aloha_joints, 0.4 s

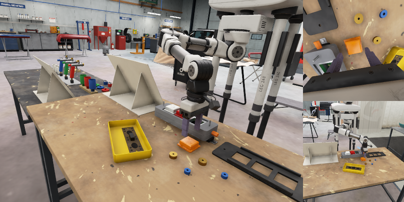R joints 36 97 -102 106 -86 77 -23, 710 130 77, -1 0 -100, 100 2 -1, 67. Torso joints 682. Base. Camera 1223 463 407, -63 -69 -36, -75 65 6
[0.632, 1.701, -1.777, 1.847, -1.495, 1.340, -0.395, 0.61, 0.682, 0.000, 0.000, 0.000]

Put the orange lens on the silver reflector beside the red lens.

[0.625, 1.679, -1.805, 1.842, -1.529, 1.315, -0.388, 0.61, 0.682, 0.000, 0.000, 0.000]
